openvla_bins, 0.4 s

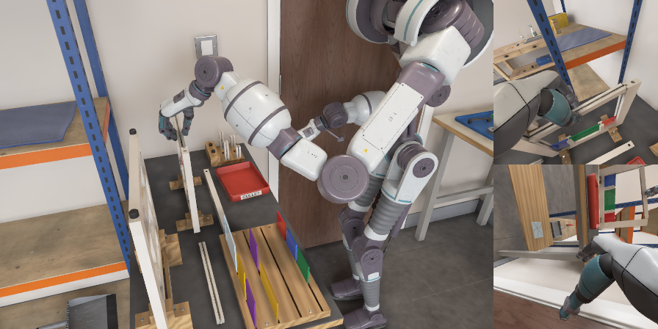R 189 -75 1615, -42 29 86, -78 37 -51, 119, tips 21 -14 152, 30 130 154, 6 130 154. L -210 -106 1148, -2 65 76, 98 -15 15, 13, tips 21 -45 155, 29 -79 156, 5 -77 156. Base. Camera 774, -4 -85 -53

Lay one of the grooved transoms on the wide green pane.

128 128 128 128 128 128 255 128 128 128 128 128 128 128 128 128 130 148 141 126 129 127 0 128 128 128 128 128 128 128 128 128 128 128 128
